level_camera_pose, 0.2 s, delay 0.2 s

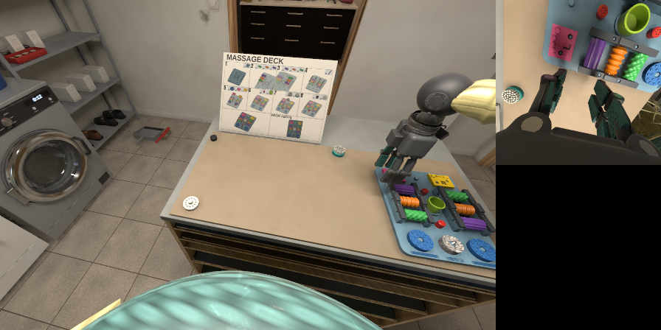R 408 441 397, 1 100 -1, -18 0 -98, 51. Camera 540, 0 73 69, 100 0 0
R602610349501600499482500402051

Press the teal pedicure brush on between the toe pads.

R590612374501600501482501402051
